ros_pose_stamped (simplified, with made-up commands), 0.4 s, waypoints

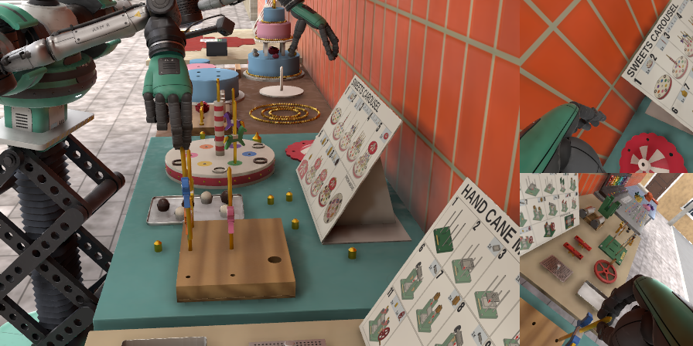R 537 -475 257, 1 0 -100, 35 -94 0, 1, tips 15 42 122, 21 59 125, 6 57 125, -10 40 66, -22 39 60. L 656 297 260, 0 0 -100, -98 20 1, 96, tips 15 12 123, 21 -106 124, 4 -106 125, -13 -107 122, -28 -104 102. Base. Camera 858 -1389 573, -19 91 -37, 98 20 -1
right_pose: {position: {x: 0.5374, y: -0.4753, z: 0.2569}, orientation: {x: -0.984, y: -0.175, z: -0.003, w: 0.001}}
right_gripper: {position: 0.0013}
right_thumb: {thumb_x: 0.0152, thumb_y: 0.0415, thumb_z: 0.1221}
right_index: {index_x: 0.0211, index_y: 0.0588, index_z: 0.1251}
right_middle: {middle_x: 0.0064, middle_y: 0.0568, middle_z: 0.1252}
right_ring: {ring_x: -0.0099, ring_y: 0.0401, ring_z: 0.0660}
right_little: {little_x: -0.0216, little_y: 0.0389, little_z: 0.0597}
left_pose: {position: {x: 0.6558, y: 0.2973, z: 0.2604}, orientation: {x: 0.632, y: -0.775, z: -0.002, w: 0.001}}
left_gripper: {position: 0.0960}
left_thumb: {thumb_x: 0.0151, thumb_y: 0.0120, thumb_z: 0.1231}
left_index: {index_x: 0.0211, index_y: -0.1057, index_z: 0.1242}
left_middle: {middle_x: 0.0040, middle_y: -0.1062, middle_z: 0.1253}
left_ring: {ring_x: -0.0125, ring_y: -0.1069, ring_z: 0.1215}
left_little: {little_x: -0.0281, little_y: -0.1044, little_z: 0.1022}
base: {forward: 0.0000, left: 0.0000, turn_left: 0.000}

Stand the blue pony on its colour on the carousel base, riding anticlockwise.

right_pose: {position: {x: 0.5439, y: -0.4045, z: 0.3029}, orientation: {x: -0.975, y: -0.222, z: -0.001, w: 0.001}}
right_gripper: {position: 0.0000}
right_thumb: {thumb_x: 0.0150, thumb_y: 0.0442, thumb_z: 0.1211}
right_index: {index_x: 0.0208, index_y: 0.0562, index_z: 0.1242}
right_middle: {middle_x: 0.0064, middle_y: 0.0556, middle_z: 0.1246}
right_ring: {ring_x: -0.0103, ring_y: 0.0402, ring_z: 0.0665}
right_little: {little_x: -0.0213, little_y: 0.0390, little_z: 0.0590}
left_pose: {position: {x: 0.6560, y: 0.2975, z: 0.2602}, orientation: {x: 0.632, y: -0.775, z: -0.002, w: 0.002}}
